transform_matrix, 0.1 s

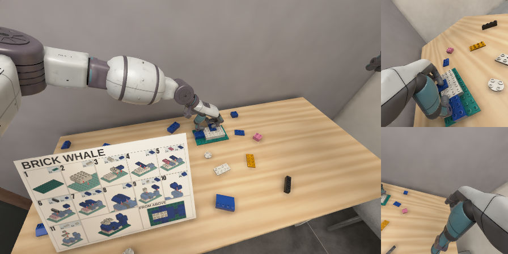R 653 -397 405, 0 0 -100, 100 0 0, 119, tips 21 -14 152, 30 130 154, 6 130 155. L 763 31 31, 2 -2 -100, -43 90 -2, 18, tips 24 -30 133, 26 -83 131, 9 -54 93. Base. Head 11 46. Camera 224 15 595, 68 13 -72, 19 -98 0
right matrix: 0.000 1.000 0.002 0.653 1.000 0.000 0.000 -0.397 0.000 0.002 -1.000 0.405; gripper: 0.119; thumb: 0.021 -0.014 0.152; index: 0.030 0.130 0.154; middle: 0.006 0.130 0.155
left matrix: -0.904 -0.427 0.016 0.763 -0.427 0.904 -0.019 0.031 -0.006 -0.024 -1.000 0.031; gripper: 0.018; thumb: 0.024 -0.030 0.133; index: 0.026 -0.083 0.131; middle: 0.009 -0.054 0.093
base: 0.000 0.000 0.000
head: 0.189 0.807

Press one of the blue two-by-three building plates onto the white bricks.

right matrix: 0.000 1.000 0.001 0.655 1.000 0.000 0.000 -0.397 0.000 0.001 -1.000 0.404
left matrix: -0.905 -0.426 0.007 0.761 -0.426 0.905 -0.001 0.035 -0.006 -0.004 -1.000 0.028; gripper: 0.021; index: 0.025 -0.089 0.137; middle: 0.009 -0.054 0.092
head: 0.186 0.808
